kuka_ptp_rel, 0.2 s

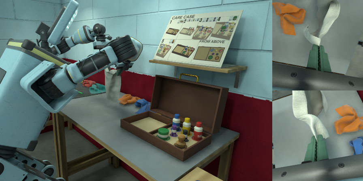R joints 157 38 -118 94 -34 53 -48, 548 -88 261, 8 64 -76, 100 -10 2, 2. L joints 145 22 -83 71 -66 102 -34, 555 94 338, 1 -20 -98, -100 1 -1, 2. Torso joints 351. Base. Camera -225 -1090 477, 66 71 -25, 74 -68 3

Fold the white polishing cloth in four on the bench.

R: PTP_REL {A1 0.54, A2 -3.13, A3 2.19, A4 -4.35, A5 -3.61, A6 7.82, A7 2.80}
R: GRIP(0.0)
L: PTP_REL {A1 -0.35, A2 0.34, A3 -0.31, A4 -0.05, A5 -0.34, A6 0.00, A7 -0.63}
L: GRIP(0.0)
SET_torso({t1 -1.2})
